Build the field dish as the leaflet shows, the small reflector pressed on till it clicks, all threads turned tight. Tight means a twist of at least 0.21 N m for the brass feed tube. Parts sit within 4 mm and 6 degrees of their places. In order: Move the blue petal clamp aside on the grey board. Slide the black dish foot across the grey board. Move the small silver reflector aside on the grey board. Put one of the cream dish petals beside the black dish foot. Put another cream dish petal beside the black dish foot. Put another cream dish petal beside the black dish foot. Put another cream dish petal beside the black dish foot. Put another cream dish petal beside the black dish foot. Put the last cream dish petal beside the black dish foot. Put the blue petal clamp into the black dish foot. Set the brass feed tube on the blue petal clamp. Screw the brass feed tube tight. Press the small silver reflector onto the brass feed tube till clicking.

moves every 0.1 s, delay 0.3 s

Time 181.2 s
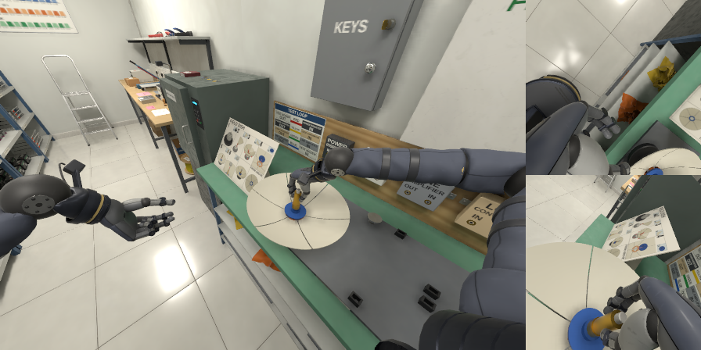C537 R533610363500600499445501583017t515530624i525562626m506562625r490542556l478542551e616545306 L440591328580531551534406504041t515481625i523425626m507425625r490460566l479461560e372577240

R499500501500554499500e453490532
R499499501500554499500
R500499500499554499500e453497525
R500499500499550499500t503515496i499492498m500494498
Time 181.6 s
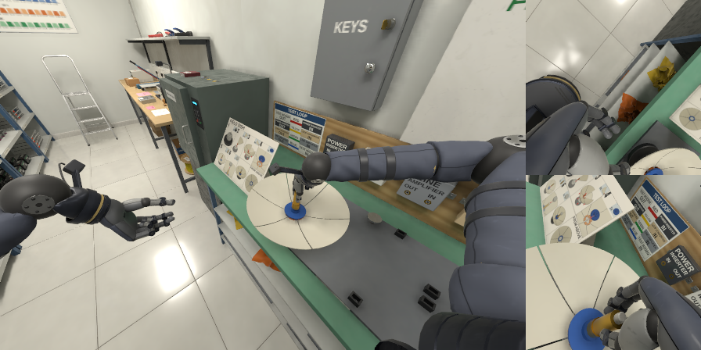C537 R533610363499600500519500598017t515530624i524562626m506562625r490543556l478542551e604542316 L440591328580531551534406504041t515481625i523425626m507425625r490460566l479461560e371577240

R499499500499530499500t501504499i500498499m500498499
Rt500499500i500501500m500501500
R500499500500502500500t501498500i500502500m500502500
Rt501497500i499503500m500503500
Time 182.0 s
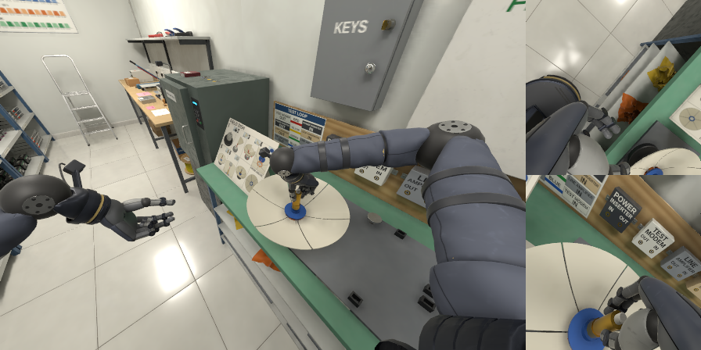C537 R533610363499600500577500564017t514530624i524561626m506562625r490543556l478542551e587541326 L440591328580531551534406504041t515481625i523425626m507425625r490460566l479461560e372577240

Rt501496500i500505500m500504500
Rt501494500i500508500m500506500r500500503l500500503
Rt501497500i500506500m500505500r500499504l500499504
Rr500498507l501498506
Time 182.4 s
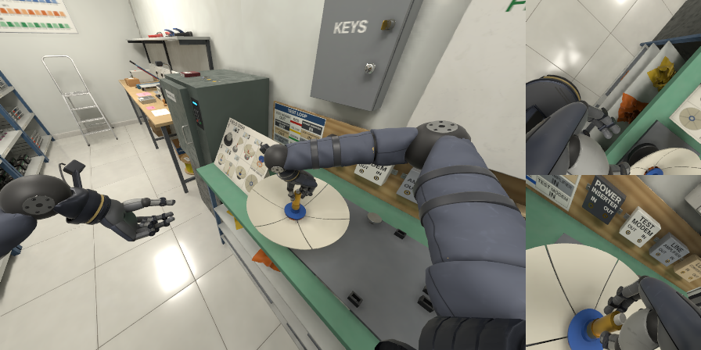C537 R533610364500600501587500549022t514527625i524564626m506564626r490543556l478542551e584542327 L440591328580531551534406504041t515481625i523425626m507425625r490460566l479461560e371577240

Rr500499504l500499503
Rr499500503
Rr500500502l500500502
Rr500500502
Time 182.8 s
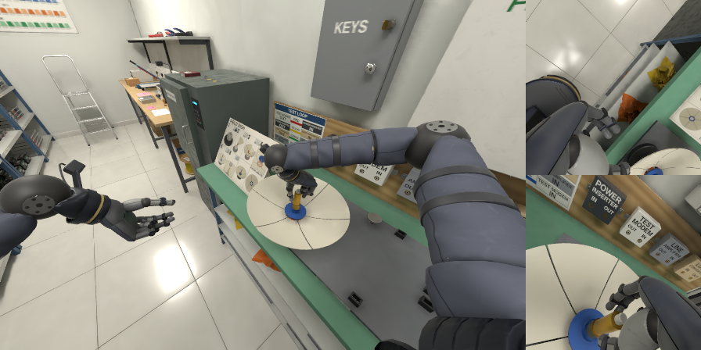C537 R533610363500600500587500549033t515522625i524571626m506570626r490542561l478540555e584542327 L440591328580531551534406504041t515481625i523425626m507425625r490460566l479461560e372577240

hold
Rr500499501
R500500500500495500500r500499501l501499501
R500500500500476500500e517496492
R501500500500456500500
R502500499500448500500e541500478
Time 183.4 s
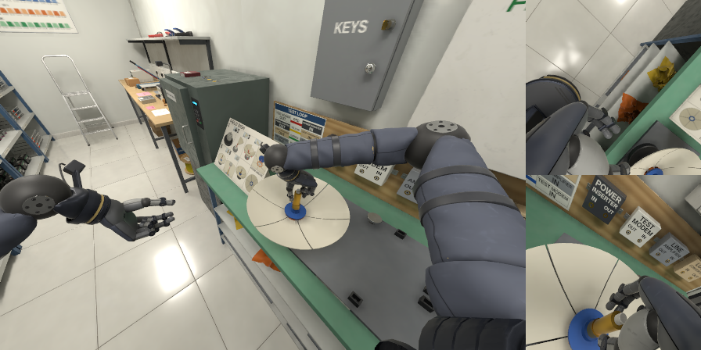C537 R533610363500600500587500549033t515522625i524571626m506571626r490541565l478540559e584542327 L440591328580531551534406504041t515481625i523425626m507425625r490460566l479461560e372577240

R501500499500447500500
R500499499500446501500
R500500499500447501500e541511469
R500499500500450500500
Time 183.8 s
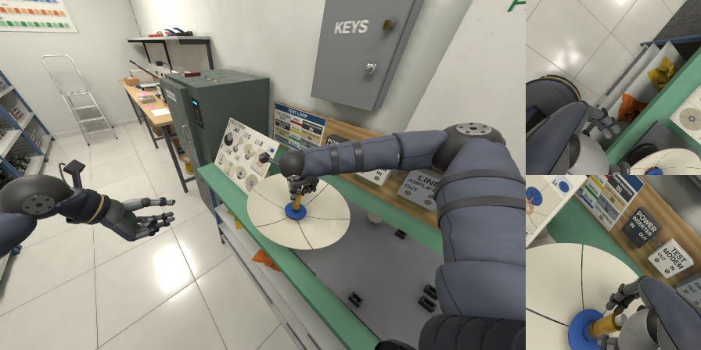C537 R533610364500600500550500587033t515522625i524571626m506571626r490540566l479539559e596541321 L440591328580531551534406504041t515481625i523425626m507425625r490460566l479461560e372577240

R500499500500453501500
R501500500500458501500e517505483
R501500501500462501500
R500499501500464501500
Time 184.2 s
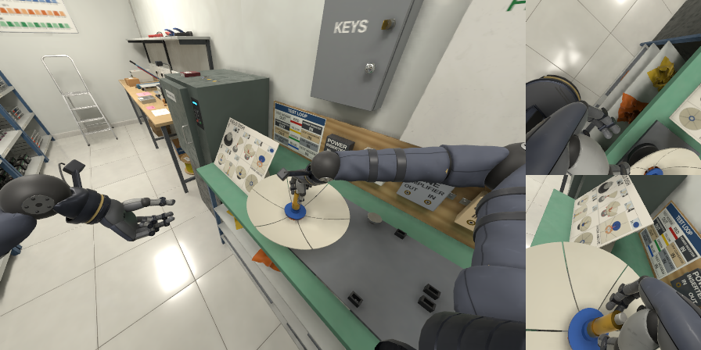C537 R533610363501600499475501597033t515522625i524571626m506571626r490540566l479539559e612545310 L440591328580531551534406504041t515481625i523425626m507425625r490460566l479461560e371577240

R500500501500464501500
R500500501500464501500
R500499501500464501500
R500500500500461500500
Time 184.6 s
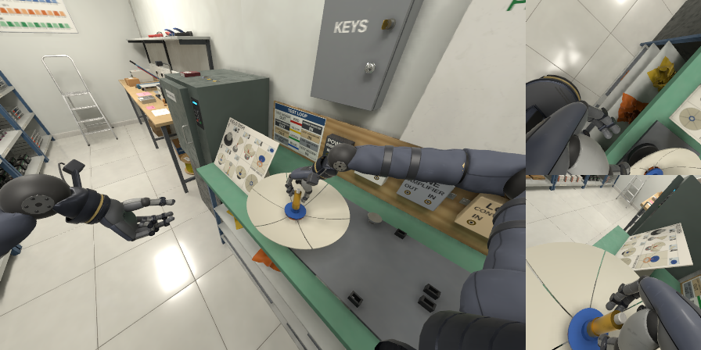C537 R533610363501600499425501566033t515522625i524571626m506571626r490540566l479539559e617546305 L440590328580531551534406504041t515481625i523425626m507425625r490460566l479461560e372577240

R500500499500457500500
R499500500500452501500
R499500500500449501500e467503528
R500501500500447500500
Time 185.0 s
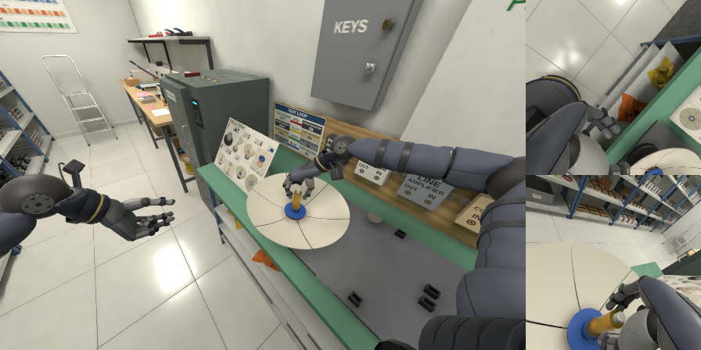C537 R533610363501600500401501517033t515522625i524571626m506571626r490540566l479539559e614549309 L440590328580531551534406504041t515481625i523425626m507425625r490460566l479461560e371577240

R500500500500446499500
R499500500500446499500e454500525
R500500500500446499500
R500500500500456499500
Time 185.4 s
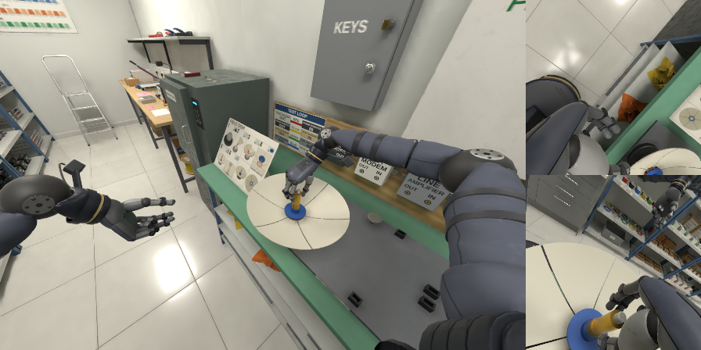C537 R533610363500600500416500446033t515522625i524571626m506571626r490540566l479539559e601552320 L440591328580531551534406504041t515481625i523425626m507425625r490460566l479461560e372577240

R500500500500477499500
hold
hold
Rt500506500i500494500m500494500
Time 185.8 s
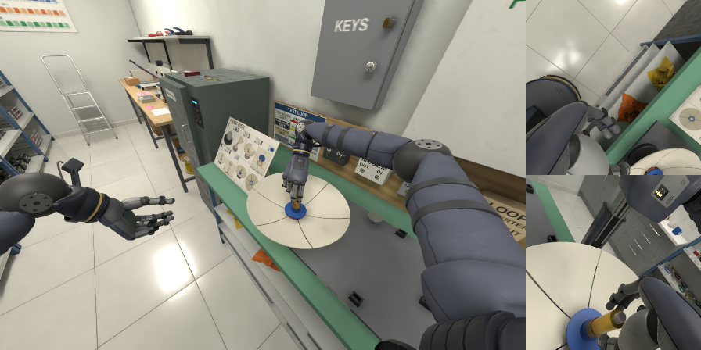C537 R533609363499600499475499403033t515522625i524571626m506571626r490540566l479539559e584552329 L440590328580531551534406504041t515481625i523425626m507425625r490460566l479461560e372577240

hold
Rt500506500i500494500m500494500
Rt500505500i500493500m500494500
Rt500505500i500494500m500494500
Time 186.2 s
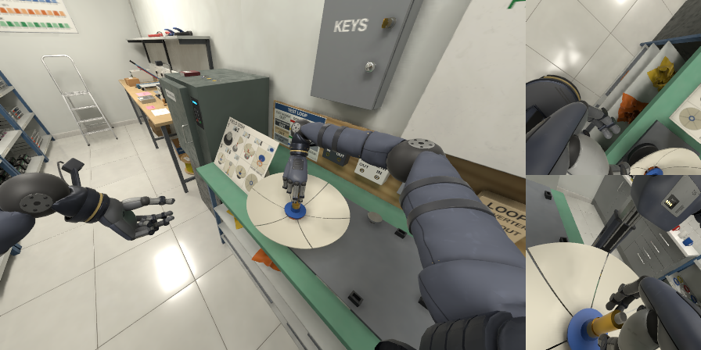C537 R533609363500600500481500402031t515524625i524570626m506569626r490540566l479539559e582552329 L440590328580531551534406504041t515481625i523425626m507425625r490460566l479461560e371577240

Rt500501499i500498499m500499499
R501500500t501508497i499496498m500497498l500500499
Rt501516495i499492497m500493496r500500497l500500497
Rt502521493i498489497m500490496l501500497
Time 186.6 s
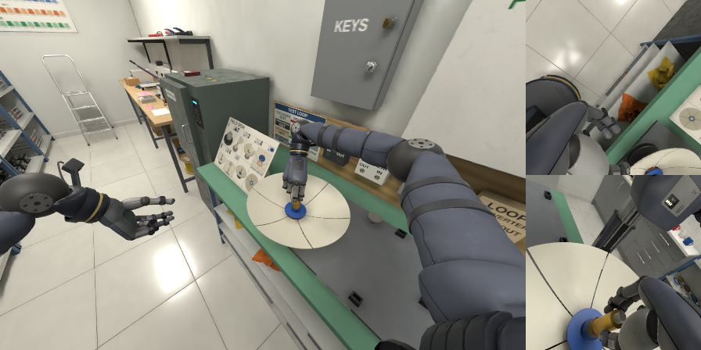C537 R533609363500600500481500402020t515529625i524564626m506563626r490540566l479539559e582552329 L440590328580531551534406504041t515481625i523425626m507425625r490460566l479461560e372577240

Rr500500497
R501499500500510500500r500500497l501501498e507496497
R500499500500531500500l500500498
R501499500501547500500r500500497l500500498
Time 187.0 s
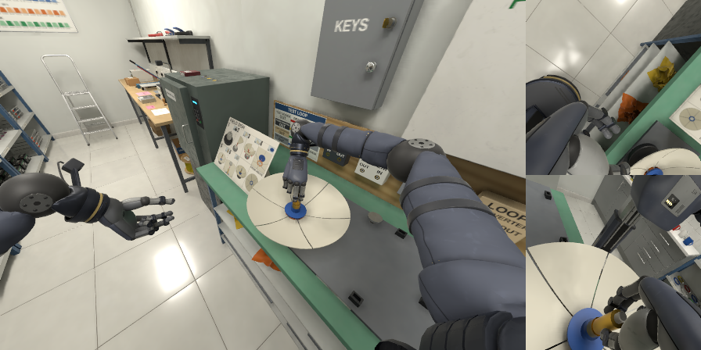C537 R533609363500600500480500402017t515530624i524563626m506562625r490540563l479539557e582552329 L440590328580531551534406504041t515481625i523425626m507425625r490460566l479461560e372577240

R501499499501553500500i498489496r500500497l500500498e545498477
R501499500500554500500
R500499500500554501500r500501498l500501498
R500499500501553501500e539494469
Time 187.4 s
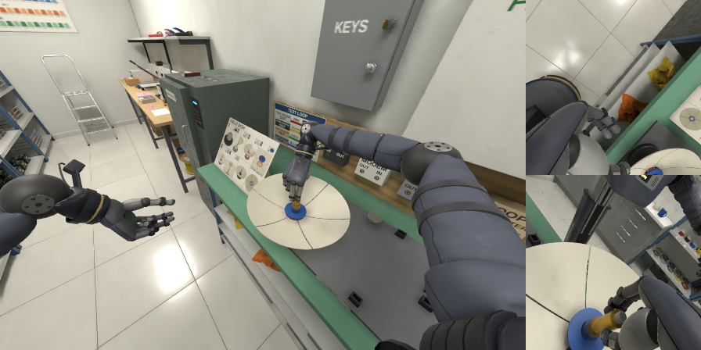C537 R533610363501600500444500417017t515531624i524563626m506562625r490540560l479539555e591552326 L440591328580531551534406504041t515481625i523425626m507425625r490460566l479461560e372577240

R500499500501551501500
R500499500501548500500t504519494r499501499l500501499e524491476
R500499500500542500500
R500499500500537501500e510488487
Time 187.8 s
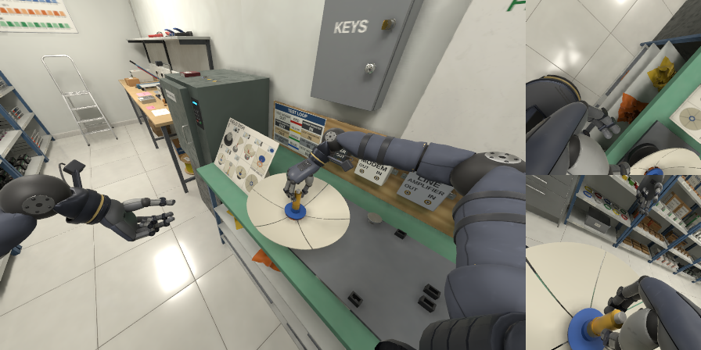C537 R533610363501600500402501482017t514530624i524562625m506562625r490541558l479540552e609551314 L440591328580531551534406504041t515481625i523425626m507425625r490460566l479461560e372577240

R500499500500535500500r500501499l500501499
R500499500500535500500e503499496
R499499500500535500500
R500499500500536500500
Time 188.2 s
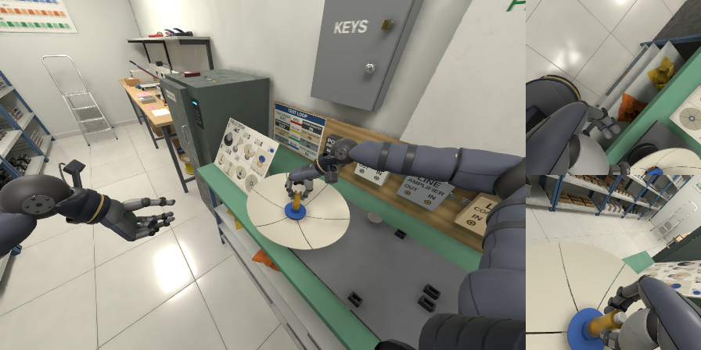C537 R533610363500600500411500545017t515530624i524562625m506562625r490542557l478541551e616547306 L440591328580531551534406504041t515481625i523425626m507425625r490460566l479461560e372577240

R499499500500539500500
R499499500500543500500
R499499500500548500500
R499499501500552499500e464488530
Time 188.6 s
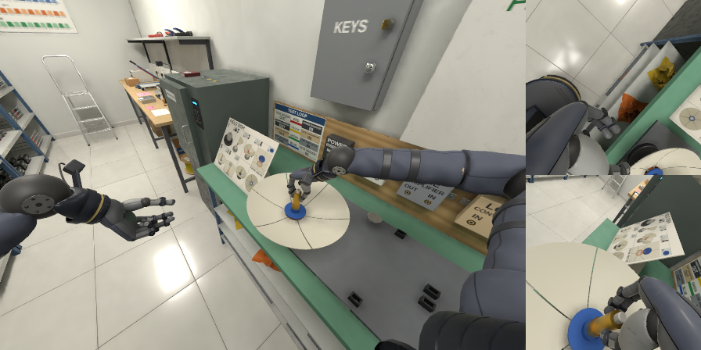C537 R533610363500600499445500583017t515530624i524562625m506562625r490542556l478542551e616546306 L440591328580531551534406504041t515481625i523425626m507425625r490460566l479461560e371577240

R499499501500554499500
R499499501500554499500e452490530
R499499501500554499500
R500498501499554499500t505519494i499491497r500501500
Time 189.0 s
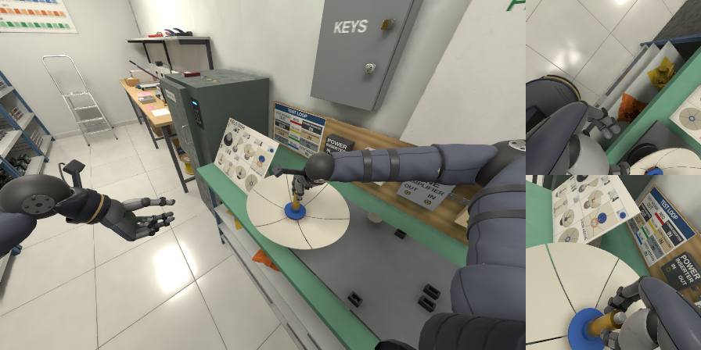C537 R533610363499600500501500600017t515530624i524562625m506562625r490542556l478542551e606543315 L440591328580531551534406504041t515481625i523425626m507425625r490460566l479461560e371577240

R500498500499541499500t503510498i499496499m500496498e467501515
R499499500499519499500t501500500i500501500m500501500r500499500
R500498500500505500500t500498500i500502500m500501500r500499500
R500499500t500497500i500503500m500502500
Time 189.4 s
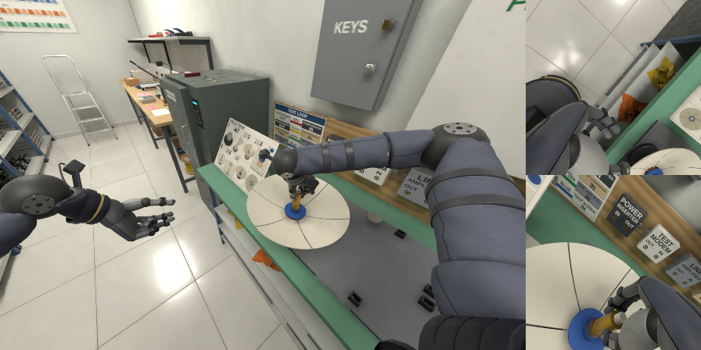C537 R533610363499600500579500562017t514530624i524562625m506562625r490543556l478542551e588542326 L440591328580531551534406504041t515481625i523425626m507425625r490460566l479461560e372577240

Rt500497500i500504500m500503500
Rt501494500i500507500m500507500r500499502l500499502
Rt501496500r500499504l500499503
Rl501498506
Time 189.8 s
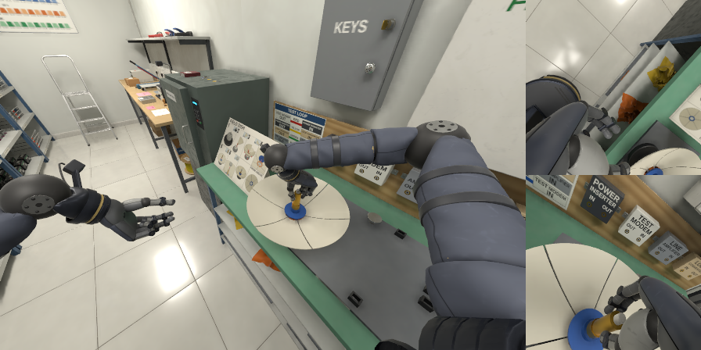C537 R533610363500600501588500547022t514527624i524564625m506564626r490542556l478542551e584542327 L440591328580531551534406504041t515481625i523425626m507425625r490460566l479461560e372577240

Rr500499506l501499503
hold
Rr500500504l500500502
Rr500500502
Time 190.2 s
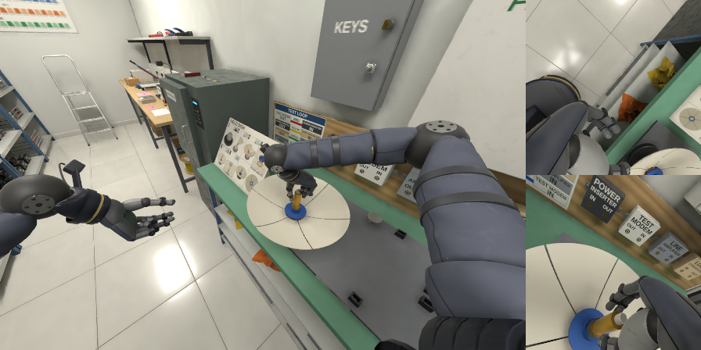C537 R533610363500600500588500548033t515522624i524571625m506571626r490541560l478541554e584542327 L440591328580531551534406504041t515481625i523425626m507425625r490460566l479461560e372577240

Rr500500502
Rl500500502
hold
R500499500500486500500
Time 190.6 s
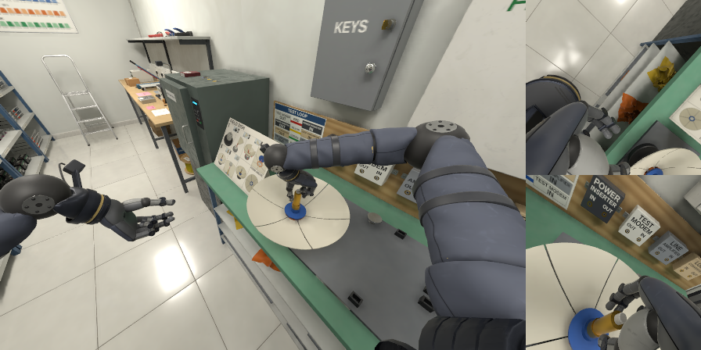C537 R533610363500600500588500548034t515522624i524571625m506571626r490540565l478540557e584542327 L440591328580531551534406504041t515481625i523425626m507425625r490460566l479461560e372577240

R500500500500465500500l501499501
R501500500500451500500e538498481
R502499499500446500500
R501499499500446500500
R500500500500446501500e544509469
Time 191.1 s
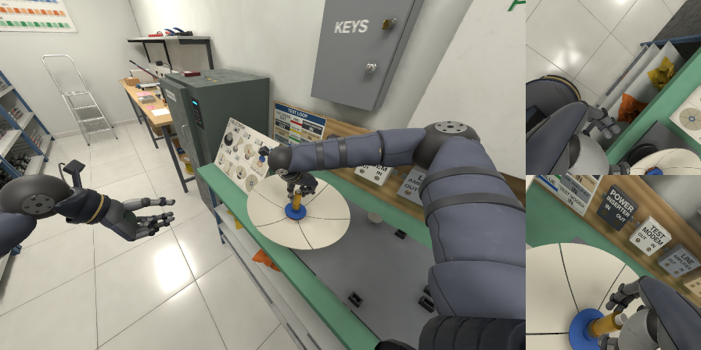C537 R533610363500600500574500567034t515522624i524571625m506571626r490540566l478540559e590541325 L440591328580531551533406504041t515481625i523425626m507425625r490460566l479461560e372577240

R500500500500448501500
R500499500501452501500
R500499500501455501500
R500499500500459501500e512503487
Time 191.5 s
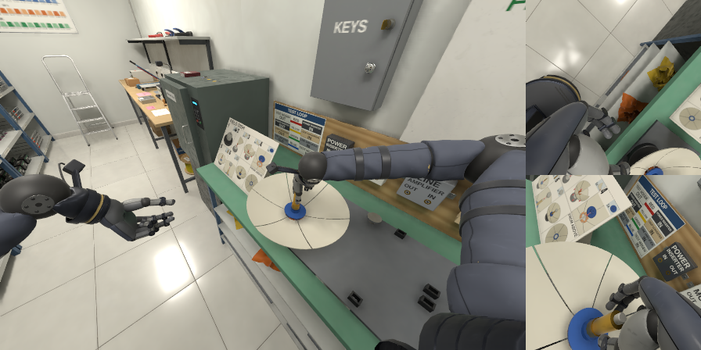C537 R533610363500600499503501600034t515522624i524571625m506571626r490540566l479539560e607543314 L440590328580531551534406504041t515481625i523425626m507425625r490460566l479461560e371577240

R500499501500463501500
R500499501500465501500
R501500501500464501500
R501500501500464500500
